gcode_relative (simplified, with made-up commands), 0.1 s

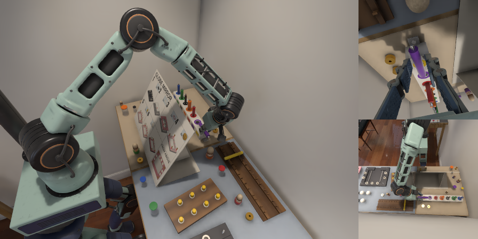R 555 105 67, 0 47 -88, -100 1 0, 29. Base. Camera 226 -401 714, 26 67 -70, 93 -37 0

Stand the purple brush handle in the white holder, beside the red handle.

G91 G1 X-0.7 Y-2.0 Z-0.3 A3.3 B-0.2 C0.0 S29.5
